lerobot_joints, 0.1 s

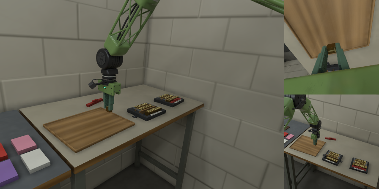R joints -3 60 83 0 37 -89, 994 45 59, 0 0 -100, 100 3 0, 24. Torso joints 816. Base. Camera 370 531 395, 62 -72 -30, -74 -67 8
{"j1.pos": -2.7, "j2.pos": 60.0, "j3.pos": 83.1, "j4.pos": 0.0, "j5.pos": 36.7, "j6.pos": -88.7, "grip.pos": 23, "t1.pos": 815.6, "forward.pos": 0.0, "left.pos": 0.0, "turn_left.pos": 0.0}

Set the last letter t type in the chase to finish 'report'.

{"j1.pos": 0.0, "j2.pos": 58.5, "j3.pos": 87.7, "j4.pos": -0.8, "j5.pos": 33.8, "j6.pos": -90.3, "grip.pos": 12, "t1.pos": 815.6, "forward.pos": 0.0, "left.pos": 0.1, "turn_left.pos": 0.0}
